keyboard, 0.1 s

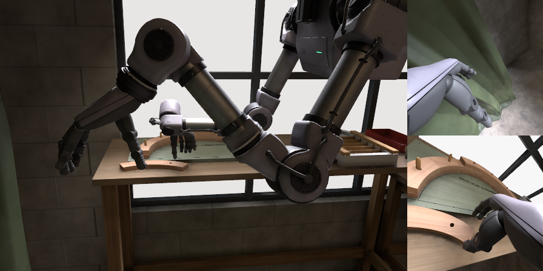R -94 439 1219, 1 100 0, 37 0 93, 63, tips 15 8 125, 24 86 126, 5 87 125, -14 87 122, -36 87 109. L -164 202 504, 0 100 0, 100 0 1, 96, tips 15 12 123, 26 -105 124, 5 -106 125, -16 -106 122, -40 -102 103. Base. Camera 493, 0 29 96, 100 -1 0

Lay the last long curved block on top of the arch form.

R> a1 f7 x1
